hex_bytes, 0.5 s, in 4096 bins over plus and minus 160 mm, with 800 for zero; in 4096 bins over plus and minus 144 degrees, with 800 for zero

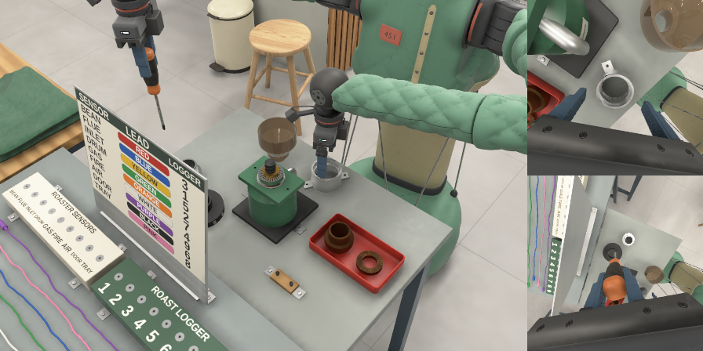R -260 586 867, 0 100 -1, 17 1 99, 29. L 106 903 910, 0 100 0, 30 0 95, 98. Camera 989, -4 72 69, 100 5 0

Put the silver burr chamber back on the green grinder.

802802800800800800C978007FFA378008008001C8
